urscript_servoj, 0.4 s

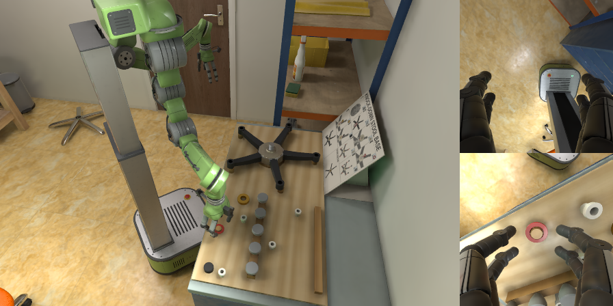R joints 93 -18 41 81 132 132 15, 64 -547 57, 0 0 -100, 91 41 0, 57, tips 19 -37 146, 18 37 146, -18 37 147, -18 -37 146. L joints 13 -34 83 61 125 142 -158, 427 275 164, 0 0 -100, 0 -100 0, 126, tips 18 74 147, 18 -74 147, -18 -74 147, -18 74 147. Torso joints 832. Base. Camera -169 -1098 991, 33 64 -70, 88 -48 -2
servoj([1.6205, -0.3213, 0.7210, 1.4218, 2.3045, 2.2998, 0.2607]) # right
rq_move(139) # right
set_thumb([0.019, -0.037, 0.146]) # right
set_index([0.018, 0.037, 0.146]) # right
set_middle([-0.018, 0.037, 0.147]) # right
set_ring([-0.018, -0.037, 0.146]) # right
servoj([0.2208, -0.5997, 1.4530, 1.0618, 2.1772, 2.4734, -2.7555]) # left
rq_move(0) # left
set_thumb([0.018, 0.074, 0.147]) # left
set_index([0.018, -0.074, 0.147]) # left
set_middle([-0.018, -0.074, 0.147]) # left
set_ring([-0.018, 0.074, 0.147]) # left
set_torso([0.832])
set_base([0.000, 0.000, 0.0000])

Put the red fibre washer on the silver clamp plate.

servoj([1.6165, -0.2966, 0.6387, 1.4155, 2.3731, 2.1827, 0.3381]) # right
rq_move(192) # right
set_thumb([0.018, -0.023, 0.146]) # right
set_index([0.018, 0.023, 0.147]) # right
set_middle([-0.018, 0.023, 0.147]) # right
set_ring([-0.018, -0.023, 0.147]) # right
set_base([0.000, 0.000, 0.0003])
